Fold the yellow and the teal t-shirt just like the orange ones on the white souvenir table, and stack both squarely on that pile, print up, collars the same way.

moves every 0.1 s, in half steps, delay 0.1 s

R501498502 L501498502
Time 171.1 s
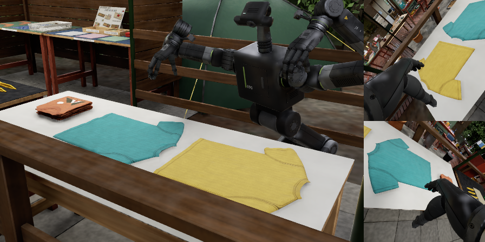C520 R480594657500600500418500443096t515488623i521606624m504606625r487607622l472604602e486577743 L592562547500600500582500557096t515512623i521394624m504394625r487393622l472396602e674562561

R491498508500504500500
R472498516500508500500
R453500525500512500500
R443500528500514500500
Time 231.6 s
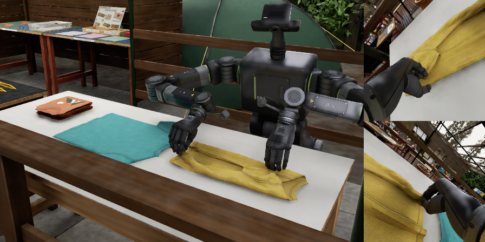C520 R499634544475589462451455425000t516547620i518559626m505554624r487551622l473553609e473604642 L575633523505600507555491583025t515473624i521433625m504433625r487433622l472431610e663592519

hold
hold
R501498502
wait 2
Rt503522488i502478491m500493497r500501500l500501500
R501498502502500499500t501508496i502487495m500500499r500505500l499506500 L503496503
Rt499490503i502500499m500507501r500508499l500508500 L503494503497500500500
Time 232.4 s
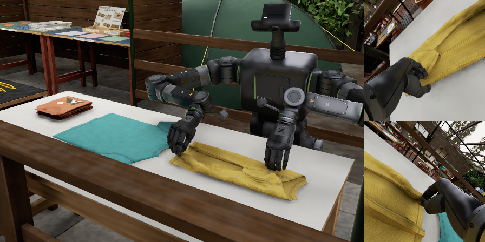C520 R499635544477591465450458424000t516547620i518559626m504554624r487551622l473553609e473603643 L575633523505600507555491583025t515473624i521433625m504433625r487433622l472431610e663592519

R500494503503500497500t498483504i501504500m500509501r500508499l500510500 L501492502
R501494504505500496500t497481504m500509501r500508500l500507500 L500492503498500501500
R501492504506500495500t499490502i501503500m500503500r500504501 L500490503498500501500
R501492504508500493500t500495500i501503500m500503500r500505501l500504500 L500488503497502503500
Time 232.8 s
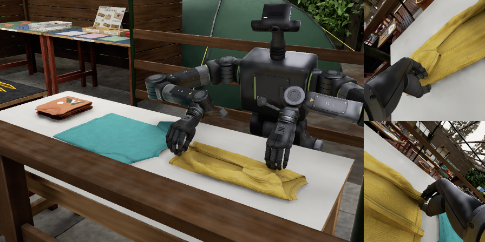C520 R499634544478592467450461423014t515533624i520562625m504563625r487560621l472563609e473602643 L575632523505600506555492583025t515473624i521433625m504433625r487433622l472431610e663592519

R501488504510500494500i500502500m500501500 L498482501497504503500
R502484506513500491500t500497500i500504500m500503500r500504500l500504500 L497476500498506501500
R504480505515500490500r500503500l500503500 L494472500498508501500t500501500i500499500m500499500r500499500l500499500
R501476507518498490500i500503500m500502500r500503500l500503500 L489466499497512503500
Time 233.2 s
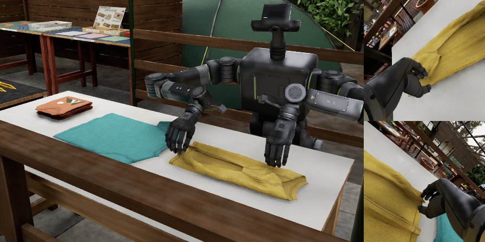C520 R499633545483595474448469421022t515528624i521565625m504565625r487565622l472567609e472600642 L575629523504600505557494582025t515473624i521433625m504433625r487433622l472431610e663591519

R501468510521494490500t500498500i500502500m500502500 L485458497494514505500i500499500r500499500l500499500
R502462511521490490500 L478450496494516505500t500501500m500499500r500499500e492476497
R502460511518486490500i500501500m500502500r500501500l500501500e496466501 L472450495494518505500t500501500i500499500m500499500r500499500l500499500
R503460516515482493500l500501500 L468454493497518503500
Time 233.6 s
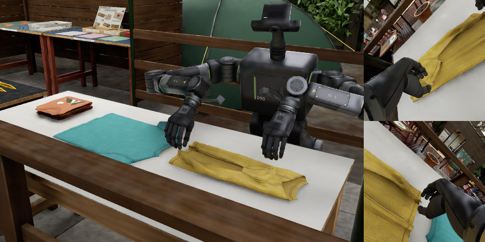C520 R500627547491599486449483416027t515526624i521568625m504568625r487568622l472570609e472595640 L571622522501600501564498577027t515474624i521432625m504432625r487432622l472430610e662588519

R503460519513480494500t500499500i500501500r500501500 L468460493498518501500t500501500i500499500m500499500r500499500
R506464522512476495500l500501500 L466468495500518500500
R506466522509474495500 L465470493500518500500t500501500l500499500
R506468522509472495500 L465474493498518501500
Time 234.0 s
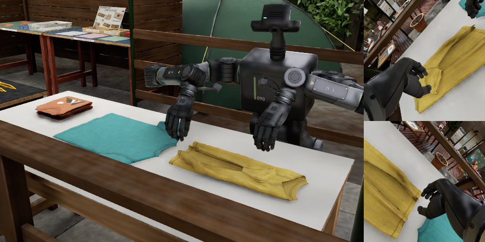C520 R500620551497600495461494408029t515525624i521569625m504569625r487569622l472571609e471590643 L565614520500600500574500568029t515475624i521431625m504431625r487431622l472429610e658584518

R506472522507474496500 L468478496498516501500
R505482515504484499500 L482488497
hold
L501498502500500500500
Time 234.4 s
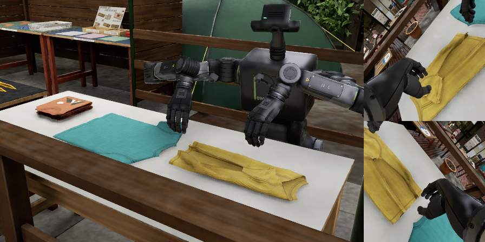C520 R501615555500600500477500403029t515525624i521569625m504569625r487569622l472571609e470588646 L558610519500600499580500560029t515475624i521431625m504431625r487430622l472428610e653583517

L501498502
hold
R503500503500496500500t500498500i500502500m500502500r500502500l500503500 L492498499500504500500t500502500i500498500m500498500r500498500l501498500
R505500509500486500500 L475498498500512500500
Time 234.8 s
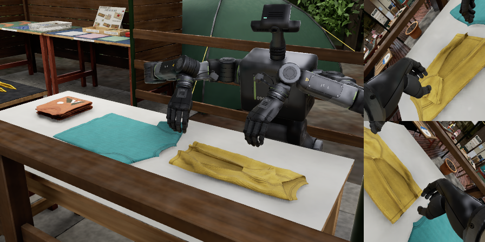C520 R501615555500600500477500403029t515525624i521569625m504569625r487569622l472571609e470588646 L558610519500600499580500559029t515475624i521431625m504431625r487430622l472428610e652583517

R509500513500480500500r500502500l500502500 L457498500500520500500t500502500m500498500
R509498516500476500500 L448498500500526500500
R512500516500474500500 L445500500501528502500
R512500516500472500500 L442500500501528502500
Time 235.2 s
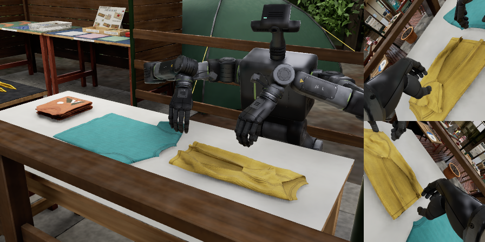C520 R503615557500600500489500401033t514523624i521571625m504571625r487572622l472574609e470588649 L551610519501600500587500549033t515477624i521429625m504429625r487428622l473427610e647583517

R513502515500470500500 L439500503500528500500
R513502515500470500500 L434500507498528501500
R513504515502470499500 L433502511498530501500e440500507
R513506515502472499500 L434502515501530502500
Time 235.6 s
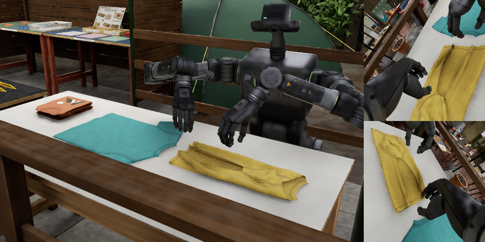C520 R505616560500600500509500400033t514523624i521571625m504571625r487572622l472574609e470590652 L538610519501600500595499531034t515477624i521429625m504429625r487428622l473427610e636585517

R513506512500472500500 L432504519501530502500
R515508511500470500500 L427508526498530501500
R515508508500468500500 L424512531498530501500
R517512507500468500500 L418518537500532500500
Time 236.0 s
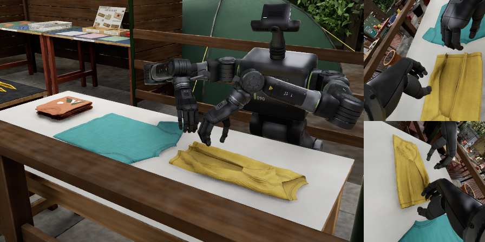C520 R507618562500600500529500404033t514523624i521571625m504571625r487572622l472574609e470591653 L523612523500600500599499510034t515477624i521429625m504429625r487428622l473427610e622585520

R518514506500470500500e500506497 L419524538500530500500
R518516506500472500500 L422526538500528503500
R515518505500476500500 L435528535500522503500
R513520502500482500500 L453530528498516501500
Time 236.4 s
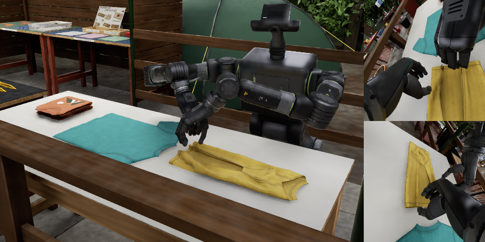C520 R510621563500600500549500413033t514523624i521571625m504571625r487572622l472574609e470593653 L506617530501600500599499489034t515477624i521429625m504429625r487428622l473427610e605587527

R510518499500488500500 L467528520498512501500
R509518498500492500500 L479526513
R507518499 L487524509501504502500
R506518500500498500500 L491524508500504500500e488508508
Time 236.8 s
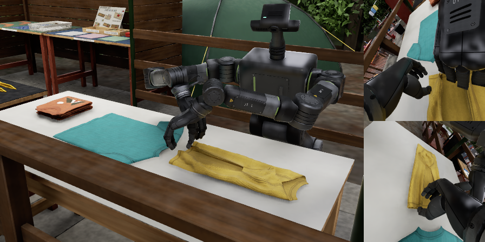C520 R512625563500600500558500418033t514523624i521571625m504571625r487572622l472574609e470595652 L498623535500600500598500479034t515477624i521429625m504429625r487428622l473427610e597590532

R506518500500498500500 L494524508
R506520500500498500500 L495524507
R504518499500498500500 L497520505
R503516500 L498520504500502500500
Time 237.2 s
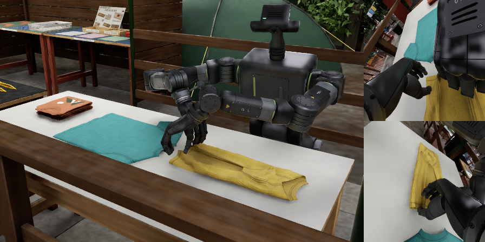C520 R513629563501600500559500419033t514523624i521571625m504571625r487572622l472574609e470597652 L496628536501600500597500478034t515477624i521429625m504429625r487428622l473427610e596592533

R503514500 L500520503
R503514500 L501520502
R503512500 L503512500
L503506500
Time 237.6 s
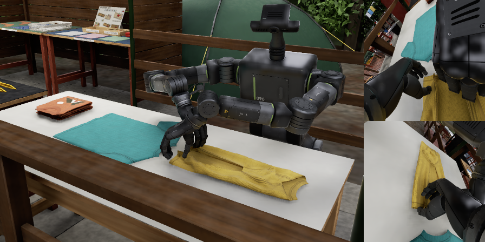C520 R513633563501600500559500419033t514523624i521571625m504571625r487572622l472574609e470599652 L495633537501600500597499477034t515477624i521429625m504429625r487428622l473427610e595595534

hold
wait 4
L504496502
hold
hold
